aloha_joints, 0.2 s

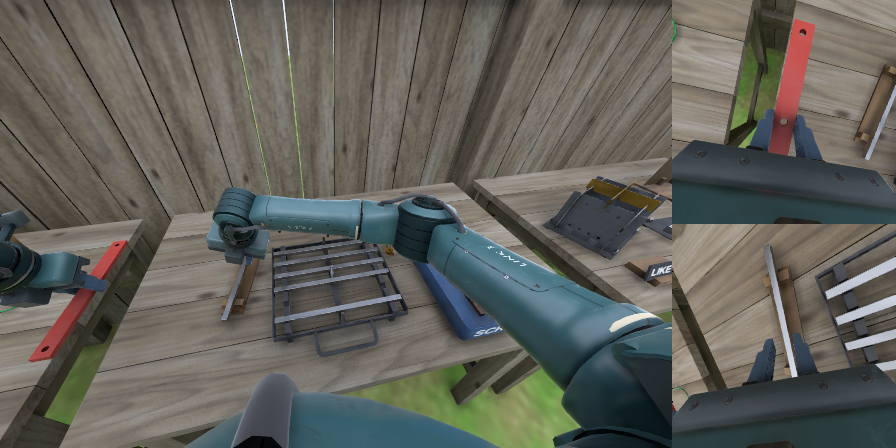R joints 75 0 -84 74 -123 73 89, 533 117 94, 36 22 -91, -19 -93 -30, 26. L joints 66 78 -69 111 -109 68 34, 480 386 136, 42 -1 -91, -1 -100 0, 28. Torso joints 384. Base. Head -13 40. Camera 113 -18 522, 75 -17 -64, -22 -98 0
[1.144, 1.364, -1.201, 1.932, -1.900, 1.188, 0.589, 0.25, 1.306, 0.000, -1.460, 1.287, -2.153, 1.278, 1.559, 0.23, 0.384, 0.000, 0.000, 0.000, -0.220, 0.700]

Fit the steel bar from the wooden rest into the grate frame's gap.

[1.145, 1.365, -1.200, 1.935, -1.899, 1.189, 0.589, 0.00, 1.287, -0.017, -1.471, 1.240, -2.163, 1.247, 1.540, 0.23, 0.385, 0.000, 0.000, 0.000, -0.220, 0.700]
